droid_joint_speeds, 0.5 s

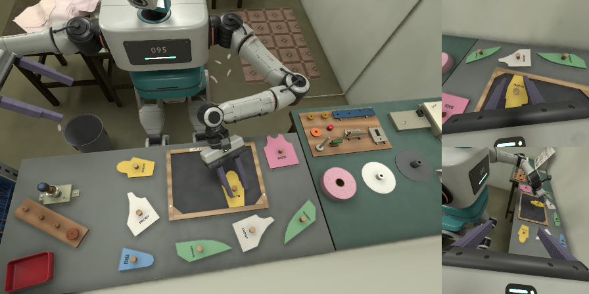R joints 71 83 -30 109 -37 94 -50, 328 -254 274, 6 77 -64, 99 2 13, 128. L joints 82 38 -81 113 -139 100 91, 570 209 64, 65 28 -71, 40 -92 0, 45. Torso joints 223. Base. Camera 780 89 805, -44 11 -89, 13 99 5

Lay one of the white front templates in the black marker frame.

[0.00, 0.00, 0.00, 0.00, 0.00, 0.00, 0.00, 0.00, 0.06, -0.43, -0.06, -1.03, -0.23, -0.17, -0.07, 0.65, 0.000, 0.000, 0.000, 0.000]
